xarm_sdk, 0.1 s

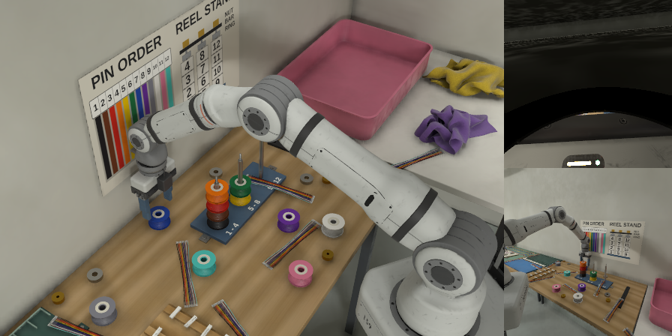R 459 -562 842, 0 0 -100, -81 -59 0, 70. Base. Camera 627 495 1896, -27 -70 -66, -93 36 1
arm.set_servo_cartesian([459.4, -561.7, 842.2, -179.9, 0.1, -54.2])
arm.set_gripper_position(544)
base.move(0.0, 0.0, 0.0)

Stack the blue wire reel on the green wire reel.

arm.set_servo_cartesian([459.2, -561.7, 840.1, -179.8, -0.1, -54.2])
